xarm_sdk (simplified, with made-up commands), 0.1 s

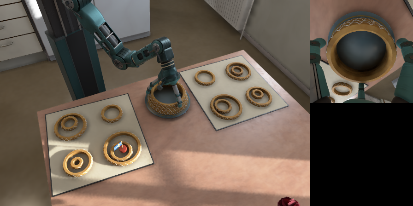R 554 120 67, 0 0 -100, -98 21 0, 148, tips 0 -97 144, 83 48 145, -84 48 145. Base. Camera 1079 -464 948, -46 43 -78, 68 73 0
arm.set_servo_cartesian([554.0, 119.9, 66.6, -179.9, 0.0, -101.9])
arm.set_gripper_position(850)
arm.move_thumb(0.0, -96.7, 144.4)
arm.move_index(83.2, 48.0, 145.0)
arm.move_middle(-83.5, 48.2, 145.1)
base.move(0.0, 0.0, 0.0)

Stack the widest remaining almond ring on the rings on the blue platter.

arm.set_servo_cartesian([554.1, 118.5, 75.5, -179.9, 0.0, -101.9])
arm.move_thumb(0.0, -95.9, 144.8)
arm.move_index(84.1, 48.0, 144.9)
arm.move_middle(-82.6, 47.7, 145.2)
base.move(0.1, 0.0, 0.0)
